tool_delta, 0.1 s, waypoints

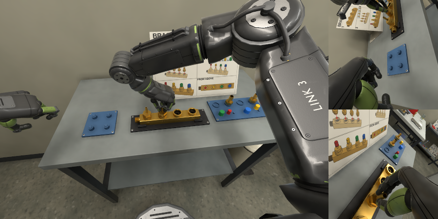R -7 381 360, -1 100 1, 97 1 25, 4, tips 14 36 124, 24 54 125, 6 55 125, -10 43 56, -22 42 51. L -366 324 245, -23 93 29, -80 -1 -61, 22, tips 17 -21 106, 17 -73 107, 6 -43 74, -10 -40 66, -21 -39 60. Base. Head -7 47. Camera 1345, 0 74 68, 100 0 0

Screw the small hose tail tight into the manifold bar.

R500500500500500519496t504513495i498494498m499494497r500499501l501499501 L501500499501500500501t500500500i500500500m500500499r500499500l500500500 B500500500 E496498
